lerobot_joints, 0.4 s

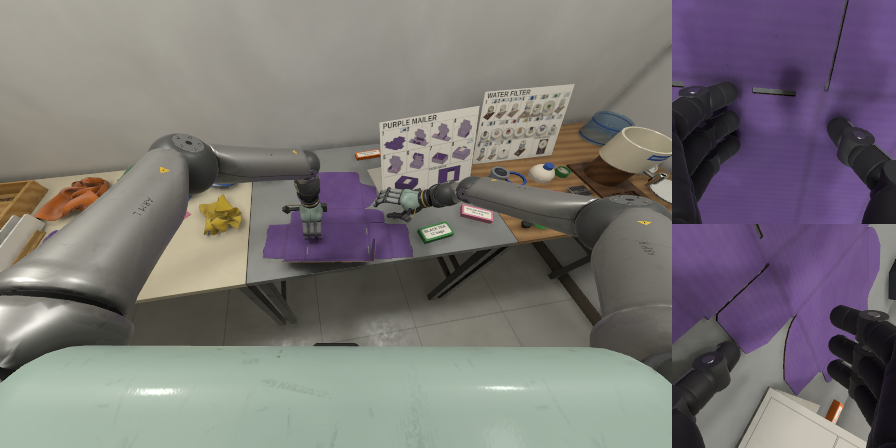R joints 70 44 -106 70 -19 26 58, 651 -187 880, 29 68 -67, 27 62 74, 66, tips 0 -42 145, 23 41 147, 0 41 147, -23 41 147. L joints 83 8 -122 62 -57 9 -30, 591 83 841, 0 -1 -100, 100 2 0, 66, tips 0 42 146, 23 -41 147, 0 -41 147, -23 -41 147. Torso joints 837. Base. Head 0 56. Camera 121 -2 1552, 56 0 -83, 0 -100 0
{"right_j1.pos": 69.8, "right_j2.pos": 44.1, "right_j3.pos": -105.6, "right_j4.pos": 69.8, "right_j5.pos": -18.6, "right_j6.pos": 25.6, "right_j7.pos": 57.8, "right_grip.pos": 52, "right_thumb_x.pos": 0.0, "right_thumb_y.pos": -42.4, "right_thumb_z.pos": 144.8, "right_index_x.pos": 23.0, "right_index_y.pos": 41.1, "right_index_z.pos": 146.6, "right_middle_x.pos": 0.0, "right_middle_y.pos": 41.1, "right_middle_z.pos": 146.6, "right_ring_x.pos": -23.0, "right_ring_y.pos": 41.1, "right_ring_z.pos": 146.6, "left_j1.pos": 83.3, "left_j2.pos": 7.6, "left_j3.pos": -122.1, "left_j4.pos": 62.1, "left_j5.pos": -57.2, "left_j6.pos": 9.0, "left_j7.pos": -29.9, "left_grip.pos": 52, "left_thumb_x.pos": 0.0, "left_thumb_y.pos": 42.3, "left_thumb_z.pos": 145.6, "left_index_x.pos": 23.0, "left_index_y.pos": -41.2, "left_index_z.pos": 146.6, "left_middle_x.pos": 0.0, "left_middle_y.pos": -40.9, "left_middle_z.pos": 146.7, "left_ring_x.pos": -23.0, "left_ring_y.pos": -41.4, "left_ring_z.pos": 146.7, "t1.pos": 837.2, "forward.pos": 0.0, "left.pos": 0.0, "turn_left.pos": 0.0, "pan.pos": 0.2, "tilt.pos": 55.9}

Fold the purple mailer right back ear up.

{"right_j1.pos": 69.8, "right_j2.pos": 43.6, "right_j3.pos": -105.6, "right_j4.pos": 68.9, "right_j5.pos": -18.8, "right_j6.pos": 26.0, "right_j7.pos": 57.8, "right_grip.pos": 53, "right_thumb_x.pos": 0.0, "right_thumb_y.pos": -42.9, "right_thumb_z.pos": 144.8, "right_index_x.pos": 23.0, "right_index_y.pos": 40.9, "right_index_z.pos": 146.9, "right_middle_x.pos": 0.0, "right_middle_y.pos": 40.9, "right_middle_z.pos": 146.9, "right_ring_x.pos": -23.0, "right_ring_y.pos": 40.9, "right_ring_z.pos": 146.9, "left_j1.pos": 81.7, "left_j2.pos": 6.9, "left_j3.pos": -122.9, "left_j4.pos": 59.9, "left_j5.pos": -55.9, "left_j6.pos": 9.6, "left_j7.pos": -31.3, "left_grip.pos": 57, "left_thumb_x.pos": 0.0, "left_thumb_y.pos": 47.2, "left_thumb_z.pos": 145.5, "left_index_x.pos": 23.0, "left_index_y.pos": -38.6, "left_index_z.pos": 147.7, "left_middle_x.pos": 0.0, "left_middle_y.pos": -41.9, "left_middle_z.pos": 146.7, "left_ring_x.pos": -23.0, "left_ring_y.pos": -40.4, "left_ring_z.pos": 146.8, "t1.pos": 836.0, "forward.pos": 0.0, "left.pos": 0.1, "turn_left.pos": 0.0, "pan.pos": 0.1, "tilt.pos": 55.9}
